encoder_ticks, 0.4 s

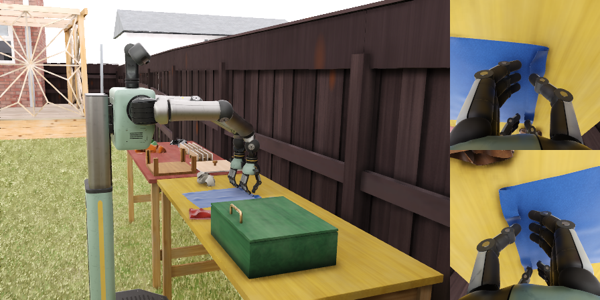R joints 92 2 -126 56 -60 22 -29, 640 -72 40, -1 0 -100, -100 3 1, 12, tips 0 -16 145, 23 15 147, 0 14 147, -23 15 147. L joints 91 4 -123 58 -63 18 -28, 627 74 38, -2 0 -100, 100 7 -2, 13, tips 0 16 145, 23 -15 147, 0 -15 146, -23 -14 147. Torso joints 777. Base. Camera -209 -2018 634, 33 93 -18, 94 -34 1
3100,2072,609,2685,1365,2297,1713,12,0,-16,145,23,15,147,0,14,147,-23,15,147,3088,2094,653,2712,1332,2257,1729,13,0,16,145,23,-15,147,0,-15,146,-23,-14,147,777,0,0,2048

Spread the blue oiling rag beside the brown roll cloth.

3079,2070,622,2667,1359,2278,1637,13,0,-16,145,23,14,147,0,14,147,-23,14,147,3073,2080,647,2689,1340,2257,1725,13,0,17,145,23,-15,146,0,-15,146,-23,-15,146,776,0,0,2048
